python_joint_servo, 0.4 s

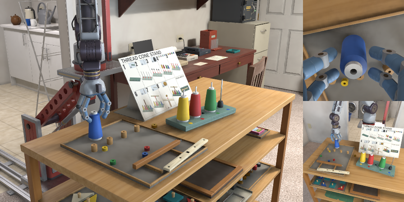R joints 39 39 117 0 24 -119, 584 -308 100, 0 0 -100, 18 98 0, 46, tips 18 -31 146, 18 31 147, -18 31 146, -18 -31 146. Torso joints 535. Base. Camera 1521 -1093 564, -61 73 -32, 77 64 0
arm.servo_j([0.683, 0.683, 2.045, -0.005, 0.412, -2.071])
arm.gripper.move(0.046)
arm.move_thumb(0.018, -0.031, 0.146)
arm.move_index(0.018, 0.031, 0.147)
arm.move_middle(-0.018, 0.031, 0.146)
arm.move_ring(-0.018, -0.031, 0.146)
torso.move(0.535)
base.move(0.000, 0.000, 0.000)

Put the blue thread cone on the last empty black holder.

arm.servo_j([0.683, 0.689, 2.045, -0.005, 0.405, -2.071])
arm.gripper.move(0.038)
arm.move_thumb(0.018, -0.026, 0.146)
arm.move_index(0.018, 0.026, 0.147)
arm.move_middle(-0.018, 0.026, 0.146)
arm.move_ring(-0.018, -0.027, 0.146)
